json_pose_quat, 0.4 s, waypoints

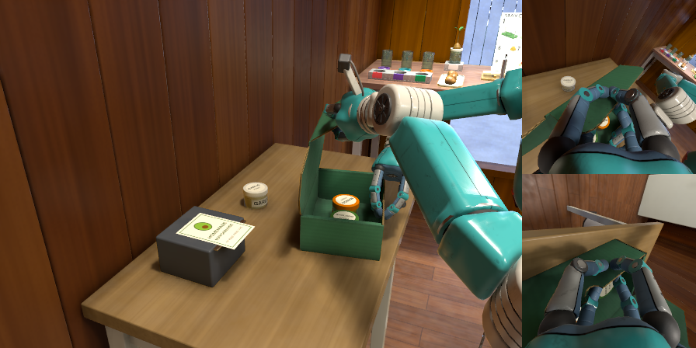R 416 -13 60, 25 65 -72, 74 35 57, 3, tips 0 -10 121, 11 0 122, 0 6 123, -6 0 123. L 507 -24 244, 37 -88 -31, -25 -42 87, 3, tips 0 7 124, 6 0 122, 0 -10 123, -8 0 123. Base. Camera 537 741 486, 13 -90 -42, -99 -14 -2
{"right": {"position": [0.416, -0.013, 0.060], "rotation": [0.046, -0.432, -0.820, -0.372], "gripper": 0.003, "thumb": [0.000, -0.010, 0.121], "index": [0.011, 0.000, 0.122], "middle": [0.000, 0.006, 0.123], "ring": [-0.006, 0.000, 0.123]}, "left": {"position": [0.507, -0.024, 0.244], "rotation": [0.540, 0.810, -0.002, 0.230], "gripper": 0.003, "thumb": [0.000, 0.007, 0.124], "index": [0.006, 0.000, 0.122], "middle": [0.000, -0.010, 0.123], "ring": [-0.008, 0.000, 0.123]}, "base": [0.000, 0.000, 0.000]}

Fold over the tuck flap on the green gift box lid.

{"right": {"position": [0.416, -0.013, 0.061], "rotation": [0.045, -0.434, -0.820, -0.372], "gripper": 0.000, "thumb": [0.000, -0.001, 0.116], "index": [-0.011, 0.001, 0.107], "middle": [0.000, -0.016, 0.106], "ring": [0.019, 0.001, 0.103]}, "left": {"position": [0.501, -0.022, 0.226], "rotation": [0.528, 0.770, -0.099, 0.343], "gripper": 0.000, "thumb": [0.000, -0.012, 0.112], "index": [-0.013, 0.000, 0.108], "middle": [0.000, 0.015, 0.105], "ring": [0.013, 0.000, 0.108]}}
